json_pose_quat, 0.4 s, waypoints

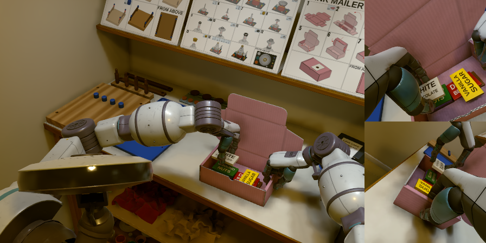R 820 -178 867, 0 15 -99, -2 99 15, 0, tips 21 51 153, 24 76 154, 9 56 78. L 814 5 926, 2 0 -100, -100 -2 -2, 43, tips 21 -21 154, 30 -84 155, 6 -86 154. Base. Camera -223 -468 1852, 69 44 -57, 54 -84 0
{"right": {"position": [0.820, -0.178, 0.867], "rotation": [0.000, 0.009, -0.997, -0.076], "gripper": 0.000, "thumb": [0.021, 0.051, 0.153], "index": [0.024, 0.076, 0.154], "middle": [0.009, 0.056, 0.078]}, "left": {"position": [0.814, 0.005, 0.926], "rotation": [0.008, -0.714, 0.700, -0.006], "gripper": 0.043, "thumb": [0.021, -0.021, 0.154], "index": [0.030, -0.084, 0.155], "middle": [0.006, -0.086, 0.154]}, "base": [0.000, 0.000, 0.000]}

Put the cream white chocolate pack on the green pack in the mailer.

{"right": {"rotation": [0.001, 0.008, -0.997, -0.076], "gripper": 0.001, "thumb": [0.022, 0.058, 0.151], "index": [0.024, 0.070, 0.152]}, "left": {"position": [0.814, 0.005, 0.896], "rotation": [0.008, -0.712, 0.702, -0.005], "gripper": 0.029, "thumb": [0.022, -0.033, 0.152], "index": [0.030, -0.078, 0.153], "middle": [0.006, -0.083, 0.153]}, "base": [0.000, 0.000, -0.001]}
